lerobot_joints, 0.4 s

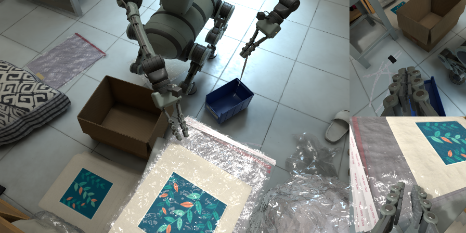R joints 59 -23 -52 34 44 -39 166, 705 332 496, 44 64 -63, 82 -57 0, 14. L joints 38 126 -111 131 -141 -22 11, 227 402 477, 61 -35 -71, -50 -86 -1, 1. Torso joints 65. Camera 1043 479 1227, -46 -23 -86, -45 89 0
{"right_j1.pos": 59.0, "right_j2.pos": -23.1, "right_j3.pos": -51.7, "right_j4.pos": 33.6, "right_j5.pos": 44.0, "right_j6.pos": -39.3, "right_j7.pos": 166.3, "right_grip.pos": 12, "left_j1.pos": 37.9, "left_j2.pos": 125.8, "left_j3.pos": -111.3, "left_j4.pos": 131.1, "left_j5.pos": -141.0, "left_j6.pos": -22.4, "left_j7.pos": 11.3, "left_grip.pos": 1, "t1.pos": 64.7}

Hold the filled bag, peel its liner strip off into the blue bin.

{"right_j1.pos": 59.2, "right_j2.pos": -23.3, "right_j3.pos": -51.8, "right_j4.pos": 32.7, "right_j5.pos": 44.0, "right_j6.pos": -39.4, "right_j7.pos": 166.1, "right_grip.pos": 12, "left_j1.pos": 32.2, "left_j2.pos": 124.7, "left_j3.pos": -111.7, "left_j4.pos": 130.7, "left_j5.pos": -140.1, "left_j6.pos": -26.4, "left_j7.pos": 5.1, "left_grip.pos": 0, "t1.pos": 63.2}
